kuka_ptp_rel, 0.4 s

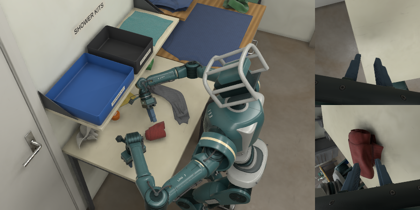R joints 71 20 -76 69 -65 92 -3, 439 -19 843, -54 45 -71, 55 -45 -70, 34. L joints 100 70 -101 120 -90 83 -155, 398 289 890, 7 -3 -100, -42 -91 0, 30. Torso joints 318. Base. Camera -55 982 2255, 28 -59 -76, -91 -41 -1

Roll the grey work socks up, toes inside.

R: PTP_REL {A1 4.53, A2 6.96, A3 -2.94, A4 16.18, A5 -8.66, A6 -4.49, A7 13.17}
